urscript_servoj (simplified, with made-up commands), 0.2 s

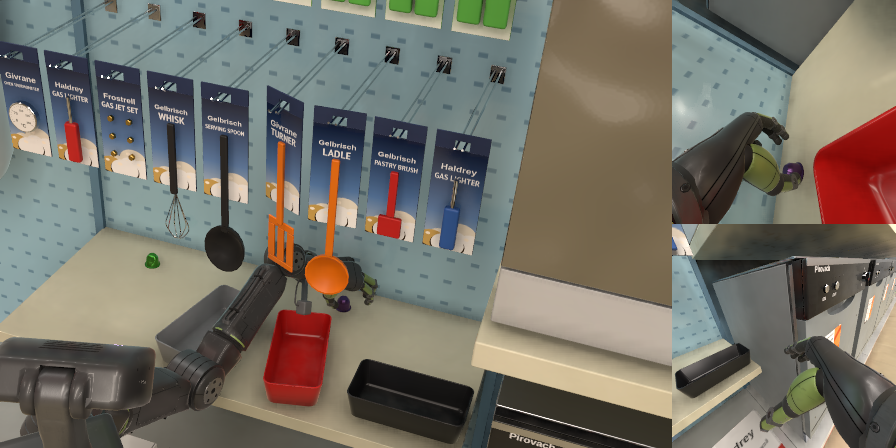R joints 44 23 -33 137 19 -93 86, 467 -44 768, 40 64 -65, 91 -33 24, 96, tips 15 -12 123, 21 106 124, 4 106 125, -13 107 122, -28 104 102. L joints 58 27 15 57 26 -68 -54, 679 509 668, 35 29 -89, -91 34 -24, 54, tips 15 -13 124, 24 -81 125, 6 -81 125, -10 -40 66, -21 -39 60. Torso joints 78. Camera -50 -766 1802, 40 74 -54, 90 -44 6
right: servoj([0.7737, 0.4028, -0.5805, 2.3870, 0.3398, -1.6236, 1.5095])
right: rq_move(0)
right: set_thumb([0.015, -0.012, 0.123])
right: set_index([0.021, 0.106, 0.124])
right: set_middle([0.004, 0.106, 0.125])
right: set_ring([-0.013, 0.107, 0.122])
right: set_little([-0.028, 0.104, 0.102])
left: servoj([1.0082, 0.4724, 0.2533, 0.9880, 0.4557, -1.1855, -0.9390])
left: rq_move(112)
left: set_thumb([0.015, -0.013, 0.124])
left: set_index([0.024, -0.081, 0.125])
left: set_middle([0.006, -0.081, 0.125])
left: set_ring([-0.010, -0.040, 0.066])
left: set_little([-0.021, -0.039, 0.060])
set_torso([0.078])

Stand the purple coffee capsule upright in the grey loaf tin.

left: servoj([1.0189, 0.4828, 0.2436, 0.9662, 0.4428, -1.1916, -0.9386])
left: set_thumb([0.015, -0.012, 0.124])
left: set_index([0.024, -0.082, 0.125])
left: set_middle([0.007, -0.081, 0.125])
left: set_little([-0.020, -0.039, 0.060])
